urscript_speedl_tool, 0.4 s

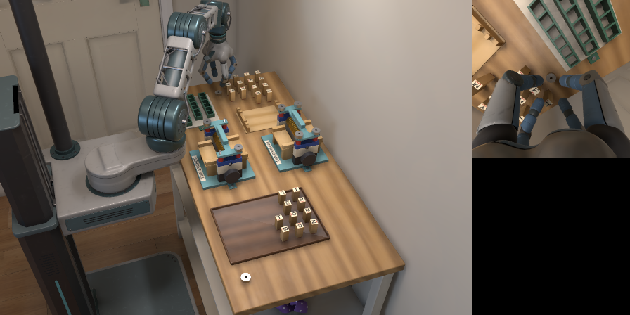R -65 1068 1596, 0 100 0, -42 -1 91, 49, tips 0 -34 158, 34 0 158, 0 34 157, -34 0 157. Base. Camera 1141, 0 68 74, 100 0 0

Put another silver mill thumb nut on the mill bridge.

speedl(in_tool([-0.003, 0.002, 0.038, 0.00, 0.00, 0.00]), a=5)
rq_move(178)
set_thumb([0.000, 0.000, 0.000])
set_index([0.000, 0.000, 0.000])
set_middle([0.000, 0.000, 0.000])
set_ring([0.000, 0.000, 0.000])
set_base([0.000, 0.000, 0.000])
